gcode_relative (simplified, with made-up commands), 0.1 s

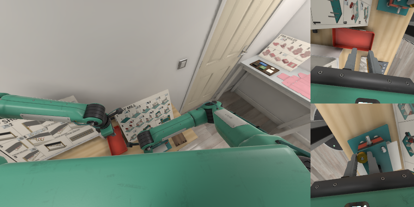R 275 35 124, 0 0 -100, 98 20 0, 24. L 354 228 258, 1 -2 -100, -92 -40 0, 26. Base. Camera 128 -1 839, 58 -4 -82, -6 -100 0

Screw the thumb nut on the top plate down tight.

T1 G91 G1 X0.3 Y0.1 Z0.0 A0.0 B0.0 C-12.3 S0.0
